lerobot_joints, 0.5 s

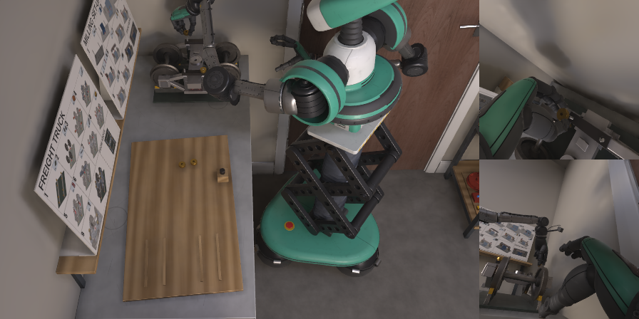R joints -29 34 -13 126 11 37 26, 363 -97 91, 70 69 -15, 29 -9 95, 96, tips 15 -12 123, 21 106 124, 4 106 125, -13 107 122, -28 104 102. L joints 80 16 -53 73 35 -90 46, 660 76 174, -1 0 -100, -99 -11 1, 16, tips 15 -31 124, 24 -62 125, 6 -61 125, -10 -43 56, -22 -41 51. Torso joints 253. Base. Camera -401 1117 1299, 37 -48 -79, -79 -61 -1
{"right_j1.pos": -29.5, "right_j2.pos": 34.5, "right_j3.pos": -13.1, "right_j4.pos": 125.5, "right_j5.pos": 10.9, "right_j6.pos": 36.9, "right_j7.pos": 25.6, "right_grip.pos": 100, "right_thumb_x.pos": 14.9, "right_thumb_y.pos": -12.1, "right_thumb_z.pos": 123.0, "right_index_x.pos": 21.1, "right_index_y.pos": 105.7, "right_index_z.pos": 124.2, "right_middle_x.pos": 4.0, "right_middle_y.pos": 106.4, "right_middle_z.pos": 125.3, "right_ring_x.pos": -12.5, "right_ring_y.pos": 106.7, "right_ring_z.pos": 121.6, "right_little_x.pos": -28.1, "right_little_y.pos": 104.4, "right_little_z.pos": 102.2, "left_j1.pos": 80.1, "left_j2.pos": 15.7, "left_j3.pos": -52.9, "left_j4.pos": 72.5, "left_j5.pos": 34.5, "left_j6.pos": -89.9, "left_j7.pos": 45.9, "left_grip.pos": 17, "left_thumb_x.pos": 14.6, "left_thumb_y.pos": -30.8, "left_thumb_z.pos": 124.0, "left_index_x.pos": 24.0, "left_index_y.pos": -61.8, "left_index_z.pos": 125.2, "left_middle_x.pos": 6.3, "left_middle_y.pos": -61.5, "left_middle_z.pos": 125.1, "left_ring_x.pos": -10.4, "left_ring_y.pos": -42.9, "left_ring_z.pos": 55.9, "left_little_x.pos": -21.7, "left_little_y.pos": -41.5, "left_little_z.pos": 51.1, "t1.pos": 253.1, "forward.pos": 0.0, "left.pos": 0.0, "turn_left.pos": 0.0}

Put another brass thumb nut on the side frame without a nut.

{"right_j1.pos": -29.4, "right_j2.pos": 34.5, "right_j3.pos": -13.1, "right_j4.pos": 125.5, "right_j5.pos": 10.9, "right_j6.pos": 36.9, "right_j7.pos": 25.6, "right_grip.pos": 100, "right_thumb_x.pos": 14.9, "right_thumb_y.pos": -12.0, "right_thumb_z.pos": 123.1, "right_index_x.pos": 21.1, "right_index_y.pos": 105.6, "right_index_z.pos": 124.3, "right_middle_x.pos": 3.9, "right_middle_y.pos": 106.3, "right_middle_z.pos": 125.3, "right_ring_x.pos": -12.6, "right_ring_y.pos": 106.7, "right_ring_z.pos": 121.6, "right_little_x.pos": -28.1, "right_little_y.pos": 104.3, "right_little_z.pos": 102.2, "left_j1.pos": 78.8, "left_j2.pos": 16.2, "left_j3.pos": -53.1, "left_j4.pos": 73.4, "left_j5.pos": 34.0, "left_j6.pos": -89.0, "left_j7.pos": 46.5, "left_grip.pos": 1, "left_thumb_x.pos": 15.8, "left_thumb_y.pos": -43.9, "left_thumb_z.pos": 120.0, "left_index_x.pos": 22.7, "left_index_y.pos": -55.2, "left_index_z.pos": 123.2, "left_middle_x.pos": 5.9, "left_middle_y.pos": -55.3, "left_middle_z.pos": 122.9, "left_ring_x.pos": -10.5, "left_ring_y.pos": -42.6, "left_ring_z.pos": 55.9, "left_little_x.pos": -21.0, "left_little_y.pos": -40.6, "left_little_z.pos": 51.8, "t1.pos": 253.2, "forward.pos": 0.0, "left.pos": 0.0, "turn_left.pos": 0.0}
